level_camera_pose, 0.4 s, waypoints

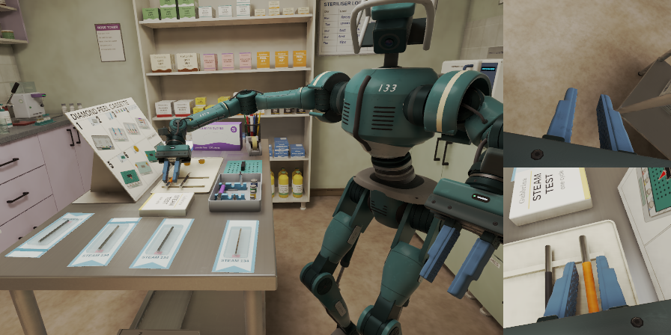R -279 341 923, -2 64 -77, -100 1 4, 22. L 230 258 309, -56 77 -32, -48 1 88, 24. Base. Camera 367, -1 32 95, 100 3 0
R430585481498564423400501504022 L558565327444577468452501588024 B500500500

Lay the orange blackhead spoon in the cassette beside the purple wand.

R430585481498564423400501504000 L557564327444577468452501588024
